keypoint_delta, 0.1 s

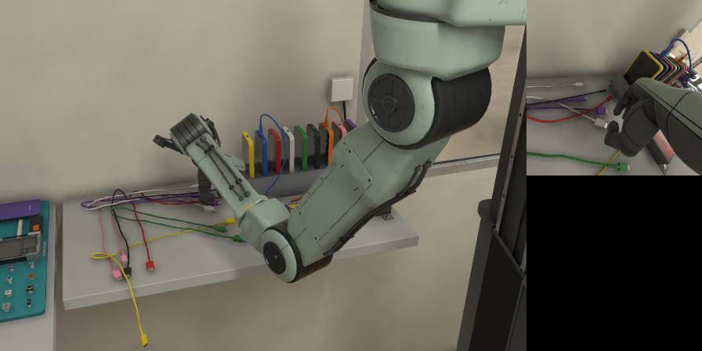R -116 727 1243, -10 99 7, 58 0 82, 6, tips 22 39 129, 24 74 131, 8 53 90, -14 49 80. Camera 1612, 0 47 88, 100 1 0

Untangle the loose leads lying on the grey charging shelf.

R494504503502499503497499496t500500500i500500500m499500500r500500500
